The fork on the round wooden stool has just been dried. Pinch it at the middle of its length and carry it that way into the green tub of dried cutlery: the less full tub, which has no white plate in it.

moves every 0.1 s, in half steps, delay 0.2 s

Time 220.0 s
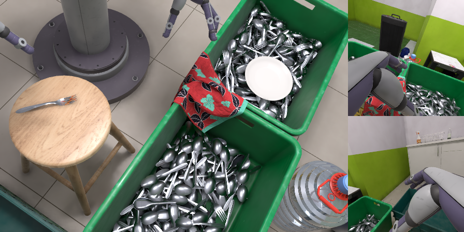C565 R434649339562567459465476409106t516488636i528615637m505616638r482616634 L531673388503564423400502498105t517512636i528385637m505384638r482384634

hold
Lm500501500
Lm500519500r501510502
Lm500542495r504541499
Lm500565476r506569479
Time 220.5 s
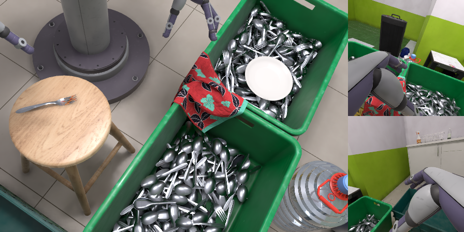C565 R434649339562567459465476409106t516488636i528615637m505616638r482616634 L531673388503564423400502498105t517512636i528385637m506385638r482384634

Li500501500m500560461r505570459
Lr503543463
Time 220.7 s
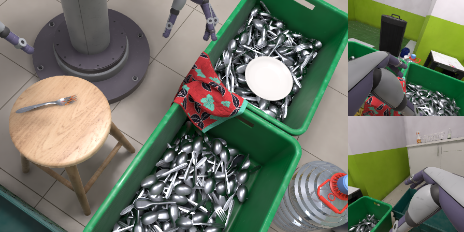C565 R434649339562567459465476409106t516488636i528615637m506616638r482616634 L531673388503564423400502498096t517512636i528385637m505414636r485409636

hold
Lr500505490
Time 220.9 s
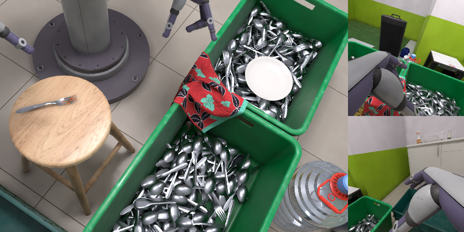C565 R434649339562567459465476409106t516488636i528615637m505616638r482616634 L531673388503564423400502498075t517512636i528386637m506456610r489459609

Li500501500m500501498r500503491
L493504497502504501500t500494501i499509501
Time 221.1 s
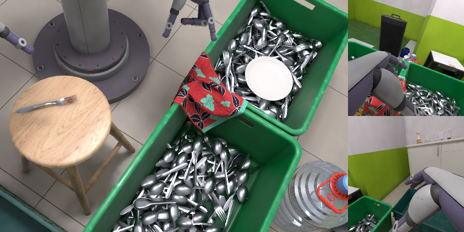C565 R434649339562567459465476409106t516488636i528615637m506616638r482616634 L531673388503564423400502498071t517512636i528386637m505463600r489466596

L481512489504510502500t500489501i499514501
L461524478505518502500t500487501i499514501r500501499
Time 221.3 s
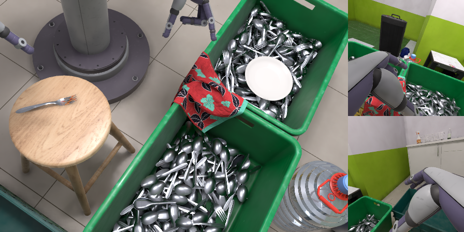C565 R434649339562567459465476409106t516488636i528615637m506616638r482616634 L531673388503564423400502498071t517512636i528387637m505463599r489468591

L441534470507528503500t500488500i499512500
L428540466509534504500t500489500i499511500
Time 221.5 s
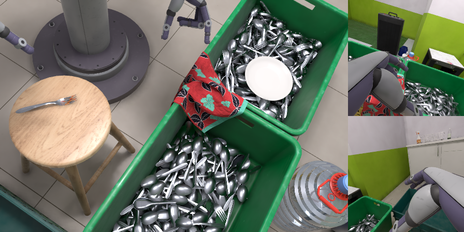C565 R434649339562567459465476409106t516488636i528615637m506616638r482616634 L528675387498566424400501503058t517504637i527397638m505463599r489469589

L422542463509536504500t500488500i499510500
L422544463509536504500t500488500i499511500
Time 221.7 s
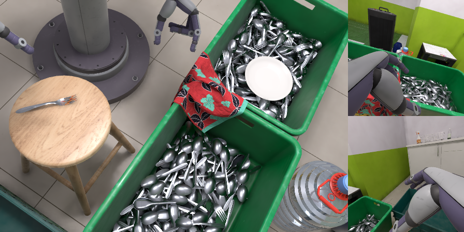C565 R434649339561567459465476409106t516488636i528615637m506616638r482616634 L520679383489568427401499515047t517497637i527404638m505463599r489469589

L421544465509536504500t500489500i499511500
L421542467509536504500t500490500i499512500
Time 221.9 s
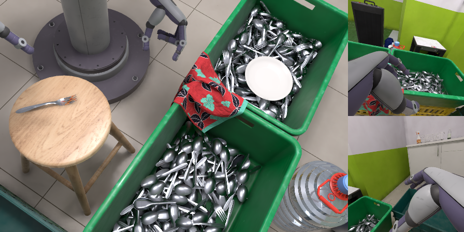C565 R434649339561567459465476409106t516488636i528615637m506616638r482616634 L511684379478570432404497528037t517490637i526410639m505463599r489469589

L422542470509538504500t500491500i499513500
L419542471509538504500t500491500i500506500
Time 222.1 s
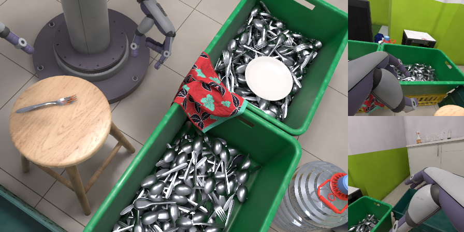C565 R434649339561567459465476409106t516488636i528615637m505616638r482616634 L502689376469572438409495540026t517483637i525417639m506463599r489469589

L421540471507538503500t500491500i500505500
L420540473506538505500t500496499i499508498m500501499r500500499
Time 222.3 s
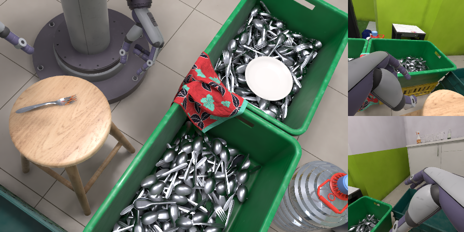C565 R434649339561567459465476409106t516488636i528615637m505616638r482616634 L493694373459573445415492553017t517478637i525425639m506463599r489469589

L422540474507538505500t501485496i498520494m500502495r500501496
L426538478505536502500t500498500i500499500m500500501r500500499
